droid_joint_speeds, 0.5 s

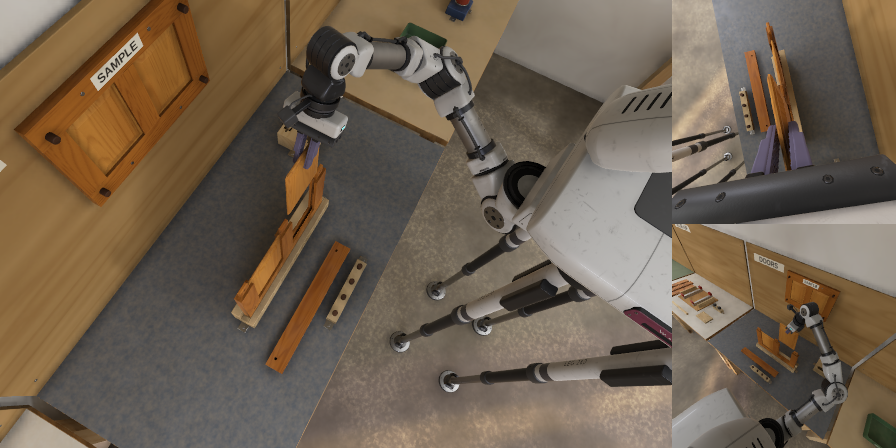R joints 18 114 -60 81 121 -100 -21, 648 298 433, -6 38 -92, 98 17 0, 13. Torso joints 653. Base. Camera 386 633 1143, 16 -35 -92, -78 -61 9

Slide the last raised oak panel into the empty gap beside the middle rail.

[0.02, -0.04, -0.01, 0.08, -0.02, 0.04, 0.02, 1.00, 0.002, 0.000, 0.000, 0.000]
